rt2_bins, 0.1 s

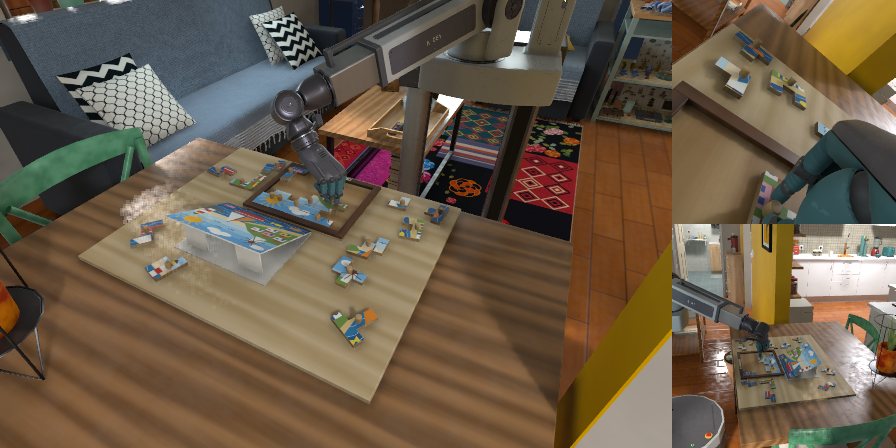R 519 -228 43, 2 0 -100, 26 97 1, 0, tips 15 38 122, 18 64 123, 6 36 87, -9 31 78, -19 32 70. Base. Camera 1240 93 596, -72 -31 -63, -39 92 0

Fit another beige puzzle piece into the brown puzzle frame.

0 128 128 128 128 128 128 248 128 124 129 128 131 129 128 128 128 128 128 128 128 128 128 128 128 128
